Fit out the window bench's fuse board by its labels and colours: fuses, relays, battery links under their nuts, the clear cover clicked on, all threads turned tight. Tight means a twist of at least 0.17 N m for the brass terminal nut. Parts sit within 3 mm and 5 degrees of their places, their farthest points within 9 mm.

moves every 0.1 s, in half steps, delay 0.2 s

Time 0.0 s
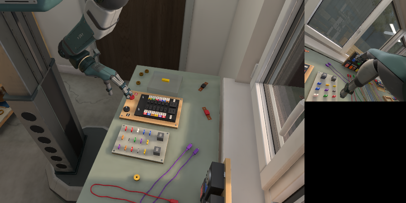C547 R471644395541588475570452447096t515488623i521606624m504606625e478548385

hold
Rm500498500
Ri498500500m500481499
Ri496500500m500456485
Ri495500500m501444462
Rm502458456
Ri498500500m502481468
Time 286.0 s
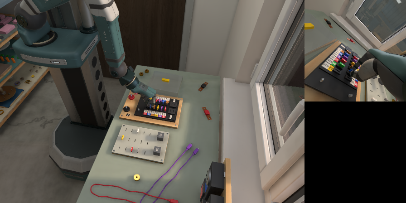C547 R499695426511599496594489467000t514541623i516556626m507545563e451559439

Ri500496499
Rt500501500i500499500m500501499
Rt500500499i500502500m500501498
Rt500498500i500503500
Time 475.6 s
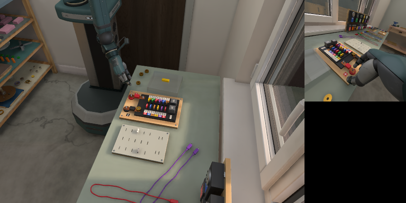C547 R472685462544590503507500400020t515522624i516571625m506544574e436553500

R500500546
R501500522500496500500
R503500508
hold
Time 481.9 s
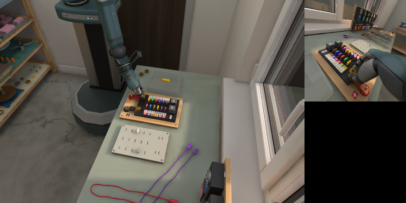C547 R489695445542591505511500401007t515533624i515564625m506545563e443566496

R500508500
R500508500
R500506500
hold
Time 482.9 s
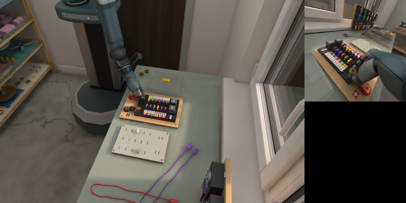C547 R489697445542591505511500401008t515532624i515565625m506545563e443568495

R496502500501518478500
R496502500500518476500
R496504500499516478500
R506504496500510485500i500498500
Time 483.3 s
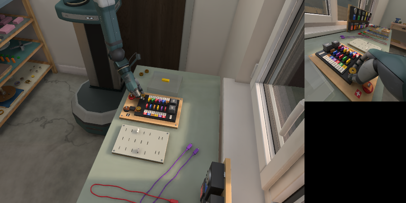C547 R489697445552585500501500400010t515530624i515566625m506545563e443570494

R525502489501502494500
R530500496499496497500
R518500514500496500500t500503499
R486498531t500499500i500501500m500500502
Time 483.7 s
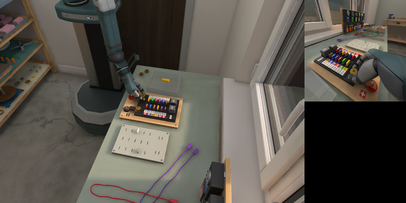C547 R491698444561579496493500400011t515529624i515565625m506545563e444573493

R449498537500504500500t500498500
R441500511500508500500t500497501m500499507
R457502473502510501500i500489498
R504500447t500499500i500490498m500499505
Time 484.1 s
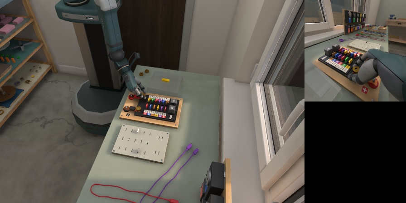C547 R487698449562579496493500400016t515530624i515576627m506545565e443572493

R548502449500498500500i500497500
R557500484500492500500i500501500m500500502
R537496525498490499500t504511499
R493500551t503511499
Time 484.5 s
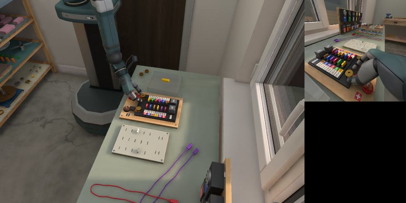C547 R488698441561579495491501400020t511519625i515564625m506543570e443574492

R450500550500502500500t501503499
R443500516500508500500t500499500m500500501
R459504473502510501500i500490499
R505500448i500491499
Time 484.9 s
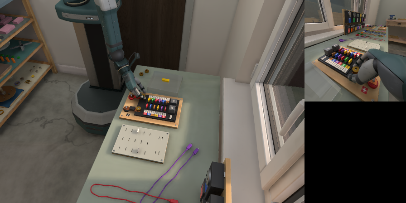C547 R489697448562578496494499400014t515530624i515575626m506543572e445572494

R548500449500498500500i500497500m500500501
R558498482500492500500
R537496525498490499500t504510499i500501500
R493500551t503511499
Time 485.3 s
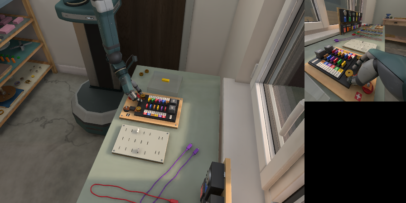C547 R488698441561579495491501400020t511519625i515565625m506543572e443574492

R447500551500502500500t501503500
R443500516500508500500
R461504474502510501500t500498500m500500501
R505500448i500492499
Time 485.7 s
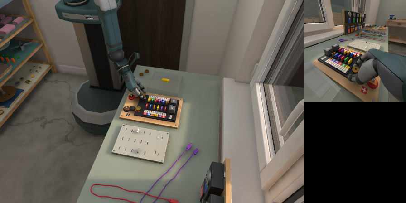C547 R489697448562579496494499400015t515529624i515575627m506543573e444572494

R548500449500498500500i500497499
R558498482500492500500i500499500
R537496525498490499500t503510499i500501500
R493500551t502510499
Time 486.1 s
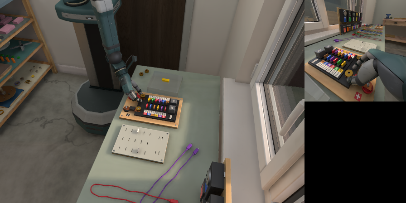C547 R488698441561579495491501400020t512518625i515565625m506543574e443574492

R450500550500502500500t501503500
R443500516500508500500
R461504474502510501500t500499500i500490499
R505500448i500492499
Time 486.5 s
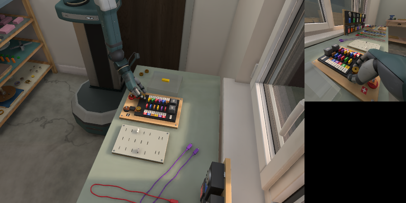C547 R489697448562579496494499400015t515529624i515575626m506543574e444572494

R548500449500498500500i500497500
R558498482500492500500i500500499
R537496525498492499500t503510499i500501500
R493500551t502510499
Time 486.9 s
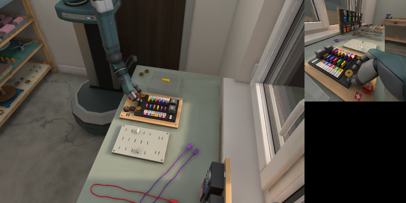C547 R488698441561579495491500400020t512518625i515565625m506543574e443574492

R450498550500502500500t501503500
R443500516500508500500
R461504474502510501500t500499500
R505500448i501492499
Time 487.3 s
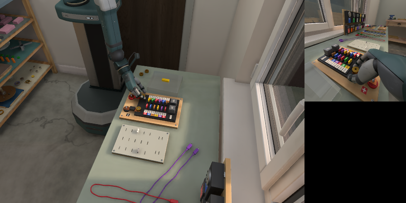C547 R489697448562578496494499400015t515529624i515575627m506543574e444572494

R548500449500498500500i500497499
R558500482500492500500i500499500
R537496525498490499500t504510499i500501500
R493500551t503510499
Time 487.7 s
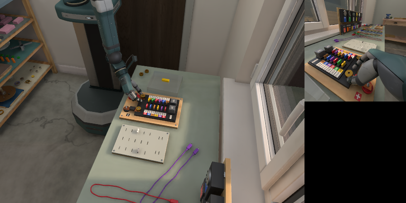C547 R488698441561579495491501400020t512519625i515565625m506543574e443574492

R450500550500502500500t501503500
R443500515500508500500t499500500
R461502474502510501500t499499500i499490499
R505500448i500492499
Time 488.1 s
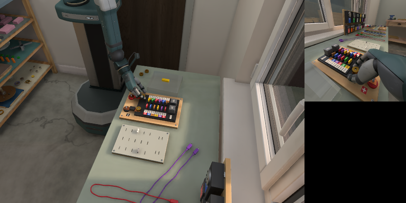C547 R489697448562579496494499400015t516529624i515575627m506543574e444572494

R548500449500498500500t500499500i500497500
R558500482500492500500i500500499
R537496525498492499500t504510499i500501500
R493500551t503511499
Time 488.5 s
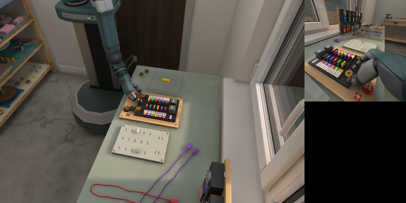C547 R488698441561579495491500400020t511518625i515565625m506543574e443574492

R450498550500502500500t501504499
R443500515500508500500t501500500
R461504474502510501500t499498500i500490498
R505500448i501492499
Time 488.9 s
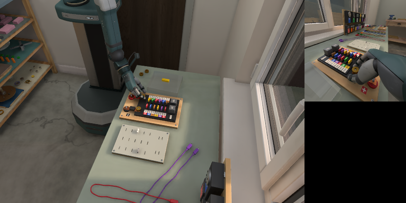C547 R489697448562578496494499400015t516529624i515575627m506543574e444572494

R548500449500498500500i500498499
R553500478500494500500i500500501
R527496512498494499500t504510499i499501500
R495498526t504512499i500501500
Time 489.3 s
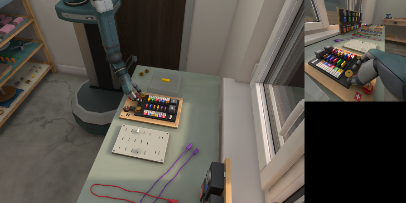C547 R488698441561579495491501400021t511518625i516565625m506543574e443574492

R479498519500500500500
R481500509500502500500t501501500
R490502502t499499500
hold
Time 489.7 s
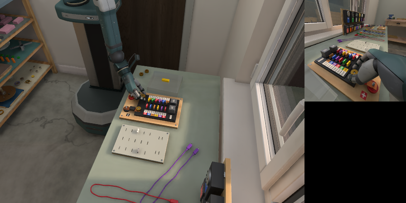C547 R490698444562579496493500400011t516529624i515566625m506543574e444573493

hold
Rt499500500
R510500498
R526500490502496501500
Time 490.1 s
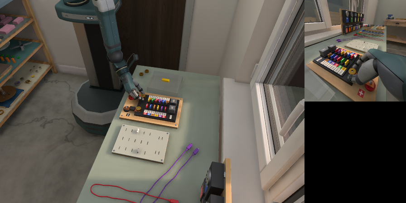C547 R488698445562579495492500400012t515527624i515566625m506543574e444573493

R529500498
R519498517500494500500
R486498531500498500500
R449500537500504500500
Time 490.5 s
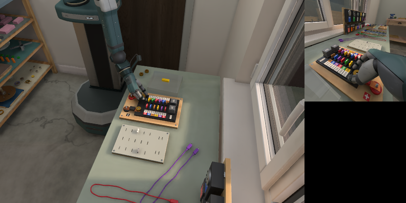C547 R493698444561579497495501400012t515527624i515566625m506543574e445574494

R441500511500508500500
R459502473500510500500i499489499
R505500448500506500500i500490499
R548502449500498500500i500497500
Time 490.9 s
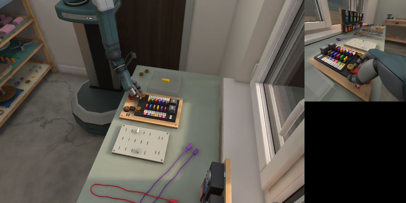C547 R484698448561579495492500400014t515527624i515570626m506543574e443572493

R556498483500492500500
R535496524500492500500t504510499i500501500
R494500550t503510499i500501500
R450500550500502500500t501503500i500501500
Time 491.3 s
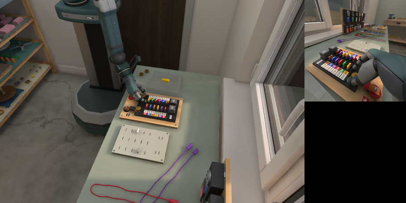C547 R493698442561579496494500400015t514524625i515565625m506543574e444574493

R443500516500508500500t500499500
R461504474500510500500t500498500i500490498
R505500448i500492498
R548500451500498500500i500497499
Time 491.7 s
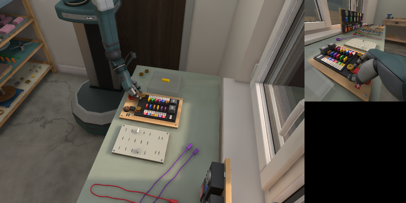C547 R484698448561579495491500400013t515528624i515570626m506543574e443572493

R557498484500492500500i500500501
R537496525500490500500t504510499i500501501
R493500551t502510499
R449500552500502500500t501503500
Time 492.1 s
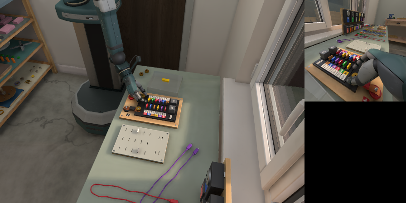C547 R493698442562579496494500400016t514523625i515566625m506543574e444574493

R443500516500508500500t499500500
R459504473502510501500t500498500i500490498
R505500448i501491498
R548500449500498500500t500499500i500497499
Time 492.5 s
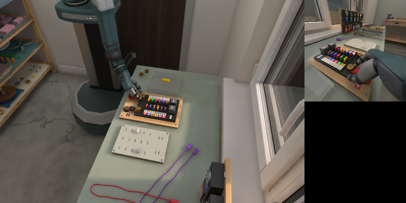C547 R484698448561579495491500400013t515528624i515570626m506543574e443572493

R557500484500492500500i500499500
R536498527498490499500t504510499i500501500
R493500551t503510499
R450500550500502500500t501503500
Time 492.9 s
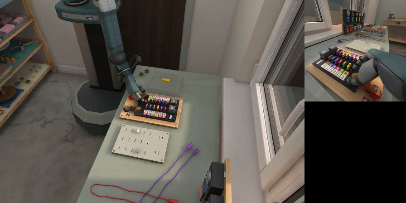C547 R493698442561579496494501400016t514523625i515565625m506543574e444574493

R443500516500508500500
R459502473502510501500t499499500i499490499
R505498448t499499500i500491499
R550500450500498500500i500497500
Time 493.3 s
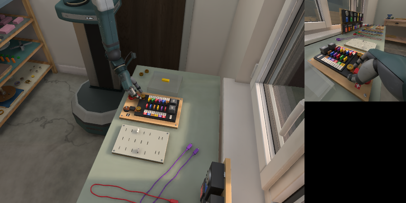C547 R484698448561579495492500400013t516528624i515570625m506543574e443572493

R557500484500492500500i500499500
R536498527498492499500t504510499i500501500
R493500551t503510499i500501500
R450500550500502500500t501503499
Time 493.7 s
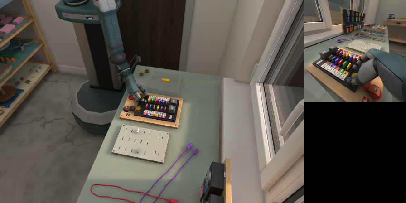C547 R493698442561579496494500400016t514523625i515565625m506543574e444574493

R443500516500508500500t501500500
R461502474502510501500t500498500i500490498
R505500448i500492499
R548502449500498500500
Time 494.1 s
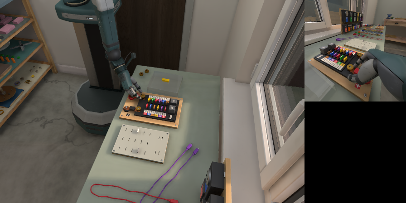C547 R484698448561579495491500400013t516528624i515570626m506543574e443572493

R557500484500492500500i500499500
R537496525498490499500t503510499i500501500
R493500551t502510499
R447500551500502500500t501503500
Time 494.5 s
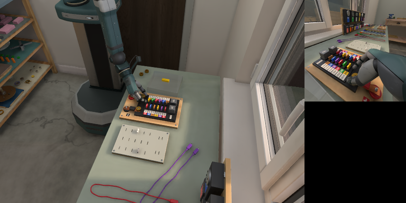C547 R493698442561579496494500400016t515523625i515565625m506543574e444574493

R441500516500508500500
R461502474502510501500t499498500i500490498
R507500449i500492499
R548502449500498500500i500497500
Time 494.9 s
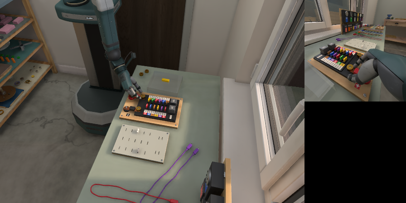C547 R484698448561579495491500400013t516529624i515570626m506543574e443572493

R556500483500492500500t500503500i500500501
R537496525500490500500t504510499i500501500
R493498551500494500500t503510499
R450500550500502500500t501503500
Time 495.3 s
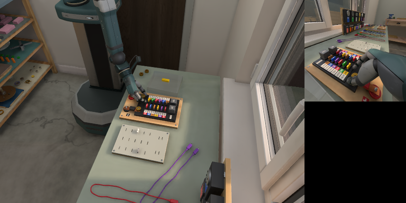C547 R493698442561579496494500400016t514523625i515566626m506543574e444574493

R443500516500508500500
R461504474502510501500t499499500i500490499
R505500448t500499500i501492499
R548500449500498500500i500497500
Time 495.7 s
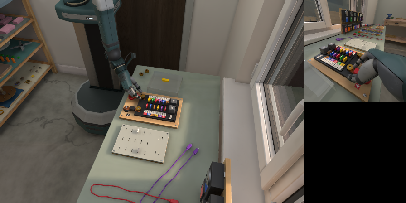C547 R484698448561579495492500400013t515528625i515570626m506543574e443572493

R553498478498494499500
R527498512498494499500t504510499i500501500
R494500528t503511498
R478498521500500500500t501506499
